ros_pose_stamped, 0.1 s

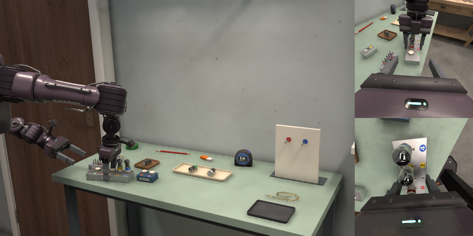R 420 -267 863, -4 13 -99, -96 -28 0, 59. L 380 -140 925, 25 -86 -44, -96 -28 0, 84. Camera -727 -1313 1489, 82 51 -26, 52 -85 -5
right_pose: {position: {x: 0.4199, y: -0.2674, z: 0.8632}, orientation: {x: -0.799, y: 0.598, z: 0.056, w: 0.042}}
right_gripper: {position: 0.0594}
left_pose: {position: {x: 0.3800, y: -0.1403, z: 0.9246}, orientation: {x: 0.679, y: -0.506, z: 0.425, w: 0.319}}
left_gripper: {position: 0.0840}

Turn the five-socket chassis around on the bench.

right_pose: {position: {x: 0.4198, y: -0.2674, z: 0.8623}, orientation: {x: -0.798, y: 0.598, z: 0.057, w: 0.042}}
right_gripper: {position: 0.0804}
left_pose: {position: {x: 0.3801, y: -0.1405, z: 0.9247}, orientation: {x: 0.679, y: -0.506, z: 0.425, w: 0.319}}
